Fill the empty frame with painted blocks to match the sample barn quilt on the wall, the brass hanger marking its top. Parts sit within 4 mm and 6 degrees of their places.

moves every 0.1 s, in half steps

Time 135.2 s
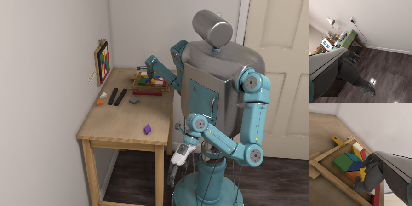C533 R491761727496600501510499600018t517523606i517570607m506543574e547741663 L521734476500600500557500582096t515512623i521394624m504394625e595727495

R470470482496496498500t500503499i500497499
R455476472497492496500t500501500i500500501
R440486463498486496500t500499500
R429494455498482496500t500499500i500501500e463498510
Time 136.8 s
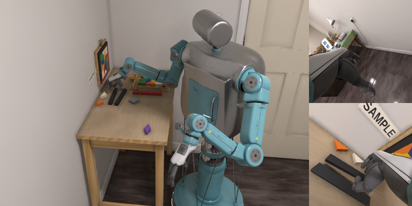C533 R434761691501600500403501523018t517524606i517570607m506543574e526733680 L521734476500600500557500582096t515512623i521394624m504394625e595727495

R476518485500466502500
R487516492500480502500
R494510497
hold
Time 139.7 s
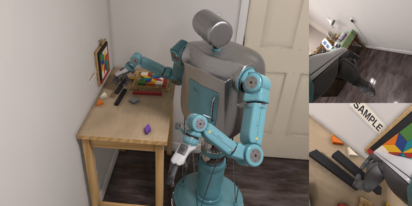C533 R446756702499600497403500525010t518529607i518563608m506545563e536731684 L521734476500600500557500582096t515512623i521394624m504394625e595727495

R567502546500540500500
R567502542500548498500
R570500537500558498500
R573502533500568498500
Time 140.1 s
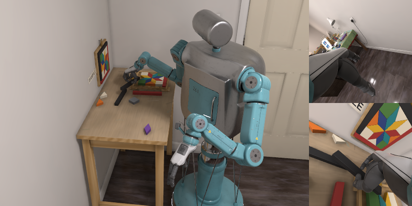C533 R460756711498600497418500557010t518529607i518563608m506545562e546734678 L521734476500600500557500582096t515512623i521394624m504394625e595727495

R575502529500578498500
R576504525500584498500
R576506523500590498500
R572510519500590498500
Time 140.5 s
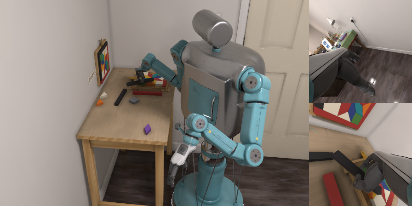C533 R477757717497600498466501594010t518529607i518563608m506545562e547739667 L521734476500600500557500582096t515512623i521394624m504394625e595727495

R559512513500576498500
R543510509500558498500
R526508505500536498500
R512508503500518498500
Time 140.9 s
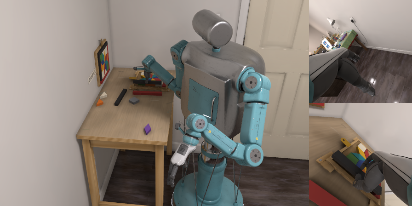C533 R487759720497600499510501600010t518529607i518563608m506545562e543742661 L521734476500600500557500582096t515512623i521394624m504394625e595727495

R504506500
hold
hold
hold
R498502502
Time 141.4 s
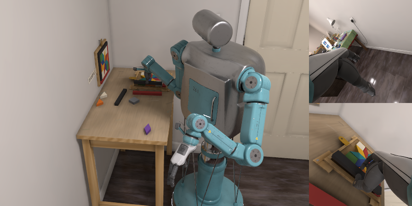C533 R488760720497600499512501599010t518529607i518563608m506545562e543742660 L521734476500600500557500582096t515512623i521394624m504394625e595727495

R496506503498498502500
R498510504
R500512502498498502500
R504510502
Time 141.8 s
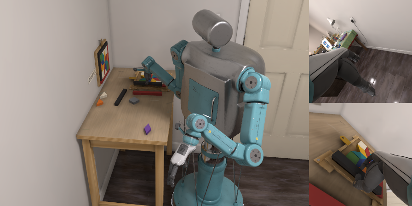C533 R487762720496600498511503599010t518529607i518563608m506545562e543742660 L521734476500600500557500582096t515512623i521394624m504394625e595727495

R505506505
R503504504
R502504502
R502508500
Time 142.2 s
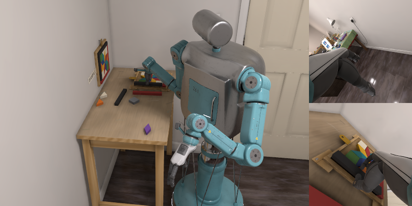C533 R488763721496600498511503599010t518529607i518563608m506545562e543742660 L521734476500600500557500582096t515512623i521394624m504394625e595727495

R502510500t500510495i502491496
R500508500t500503499i501497499
R500506500t500499500i500501500
Rt500498500
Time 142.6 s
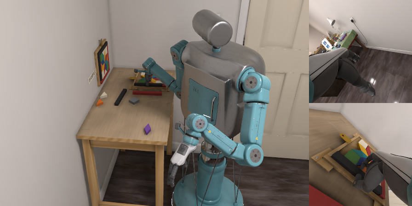C533 R488765721496600498511503599010t518529607i518564608m506545562e544743659 L521734476500600500557500582096t515512623i521394624m504394625e595727495

Rt500497500i499503500
Rm500499503
Rt500499500m500498507
R498498500m500498508
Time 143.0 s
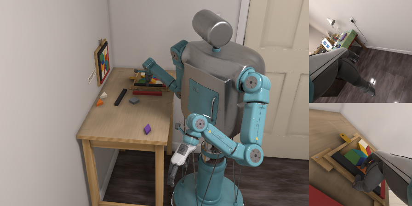C533 R488765721496600498511503599013t518527607i517566608m506543567e544743659 L521734476500600500557500582096t515512623i521394624m504394625e595727495

R500490500m500499507
R500480500m500500505
R500468500m500501503
R500458500502500498500m500501502e493494523
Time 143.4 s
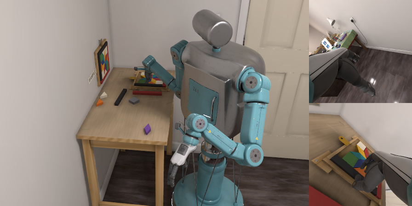C533 R488760721496600498511502599013t518527607i517567608m506543573e543742660 L521734476500600500557500582096t515512623i521394624m504394625e595727495

R500454500
R498454500500500496500
R500454500
R500454500500500498500
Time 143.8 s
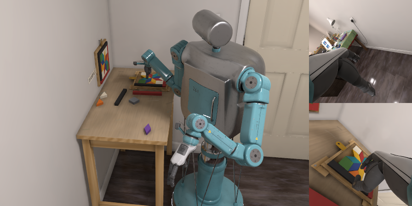C533 R488750721498600499511501599014t518527607i517567608m506544574e540741666 L521734476500600500557500582096t515512623i521394624m504394625e595727495

R500454500502500498500
R500458500502500496500e452502496
R500474500e452508482
hold
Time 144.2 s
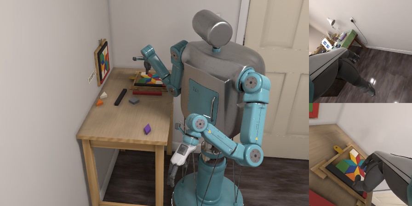C533 R488743721500600500511500599014t518527607i517567608m506544574e533741666 L521734476500600500557500582096t515512623i521394624m504394625e595727495

hold
hold
hold
hold
R496498500500498500500
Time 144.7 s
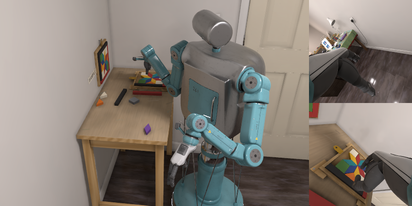C533 R488743721500600500511500599014t518527607i517567608m506544574e532741666 L521734476500600500557500582096t515512623i521394624m504394625e595727494

R474494499500488502500
R432486494502470504500e485488524
R389476481503450506500e479478542
R358470459503430506500e470470553
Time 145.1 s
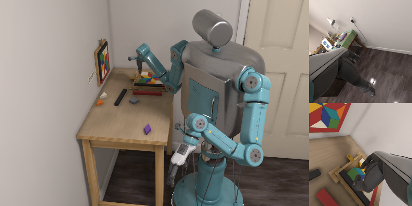C533 R470739718497600501483498599014t518527607i517567608m506544574e529738671 L521734476500600500557500582096t515512623i521394624m504394625e595727495

R339468430503416506500e460462562
R337474400502406502500e456452565
R354486376498404496500e452444563
R386502360495406489500e453440559
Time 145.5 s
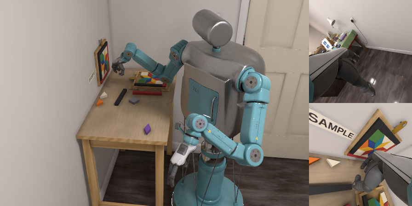C533 R438735696499600500425499566014t518527607i517567608m506544574e519728685 L521734476500600500557500582096t515512623i521394624m504394625e595727495

R422518360492414485500e456440551
R453528372490426481500e459442541
R480532395490442479500e464448530
R497530423492458483500e475460521
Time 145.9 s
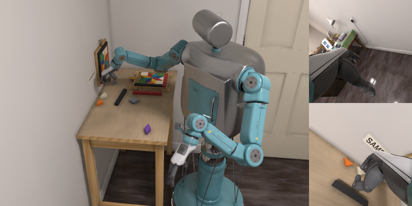C533 R430741671515599498404515523014t518527607i517567608m506544574e510716694 L521734476500600500557500582096t515512623i521394624m504394625e595727495

R502522452493474487500e484474512
R503512476497486494500e493488505
hold
hold
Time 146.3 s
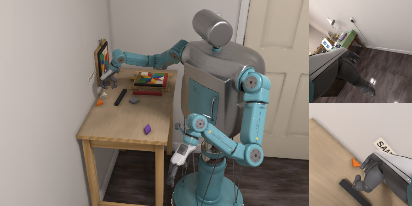C533 R431743666519598498403519513014t518527607i517567608m506544574e508712696 L521734476500600500557500582096t515512623i521394624m504394625e595727495

hold
R492508501t499495500i499505499
R482518502t498491501i499511500
R465534504t497487506i498515507
